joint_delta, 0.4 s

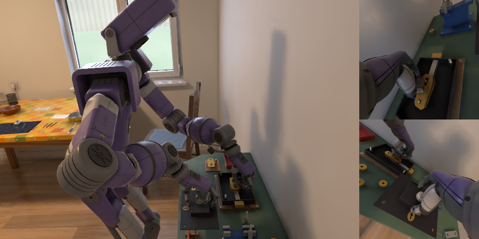R joints 18 82 -48 142 7 -59 82, 301 -260 87, 0 0 -100, 100 -3 0, 55, tips 16 12 124, 24 82 125, 6 82 125, -11 43 56. L joints 49 1 -50 79 23 -62 3, 478 -123 34, 0 0 -100, -68 73 0, 3, tips 17 -31 106, 19 -54 108, 6 -44 74, -10 -40 66. Torso joints 493. Base. Camera 266 -961 686, -2 92 -38, 100 -1 -6

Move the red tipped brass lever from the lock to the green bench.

R501502501503502498500485t503542488i499480497m500479494r500500500 L505506505537502465509497t501493498i501506496m500500495r500500495
